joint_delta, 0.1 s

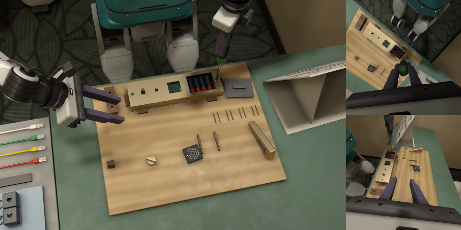R joints 90 62 -87 99 -52 67 -60, 465 -157 980, 0 71 -71, 100 0 0, 46. L joints 122 44 -100 120 -63 89 -59, 348 153 1016, -1 -1 -100, -73 69 0, 29. Torso joints 321. Base. Camera 957 -140 1904, -43 12 -89, 21 98 3

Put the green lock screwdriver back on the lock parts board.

R500500500501500500500500 L504497498498503502528490
